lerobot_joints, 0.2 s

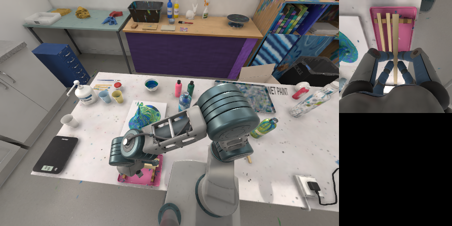R joints 3 -117 19 107 6 47 -34, 82 370 164, 2 13 -99, -81 59 6, 17, tips 0 -18 157, 19 0 156, 0 18 157, -18 0 157. Torso joints 576. Base. Head 14 56. Camera 9 181 775, 54 14 -83, 24 -97 0
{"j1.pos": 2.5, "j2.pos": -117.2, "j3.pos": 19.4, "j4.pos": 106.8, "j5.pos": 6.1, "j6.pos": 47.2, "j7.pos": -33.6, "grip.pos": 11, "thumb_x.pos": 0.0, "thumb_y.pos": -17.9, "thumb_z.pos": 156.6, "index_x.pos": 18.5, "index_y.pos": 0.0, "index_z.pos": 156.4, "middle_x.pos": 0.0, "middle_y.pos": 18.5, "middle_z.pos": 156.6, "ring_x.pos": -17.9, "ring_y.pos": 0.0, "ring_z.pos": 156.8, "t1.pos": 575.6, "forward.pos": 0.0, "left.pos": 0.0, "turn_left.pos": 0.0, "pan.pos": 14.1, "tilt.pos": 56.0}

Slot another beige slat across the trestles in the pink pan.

{"j1.pos": -2.3, "j2.pos": -114.4, "j3.pos": 28.0, "j4.pos": 104.4, "j5.pos": 7.7, "j6.pos": 47.6, "j7.pos": -32.8, "grip.pos": 2, "thumb_x.pos": 0.0, "thumb_y.pos": -9.9, "thumb_z.pos": 153.2, "index_x.pos": 3.8, "index_y.pos": 1.0, "index_z.pos": 149.1, "middle_x.pos": 3.0, "middle_y.pos": 4.4, "middle_z.pos": 149.6, "ring_x.pos": -5.8, "ring_y.pos": 1.0, "ring_z.pos": 150.7, "t1.pos": 575.7, "forward.pos": 0.1, "left.pos": 0.0, "turn_left.pos": 0.0, "pan.pos": 14.0, "tilt.pos": 56.0}
